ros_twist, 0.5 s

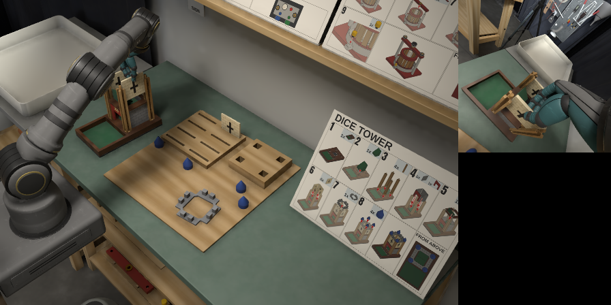R 510 213 210, -6 -18 -98, -3 98 -18, 2, tips 13 30 104, 18 45 103, 4 44 99. Base. Camera -201 -939 1119, 51 53 -68, 71 -70 0

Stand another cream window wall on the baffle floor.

twist: {linear: {x: -0.001, y: 0.000, z: -0.040}, angular: {x: 0.00, y: 0.00, z: 0.00}}
gripper: {position: 0.000}
thumb: {thumb_x: 0.000, thumb_y: 0.000, thumb_z: 0.000}
index: {index_x: 0.000, index_y: 0.000, index_z: 0.000}
middle: {middle_x: 0.000, middle_y: 0.000, middle_z: 0.000}
cmd_vel: {linear: {x: 0.000, y: 0.000}, angular: {z: 0.000}}
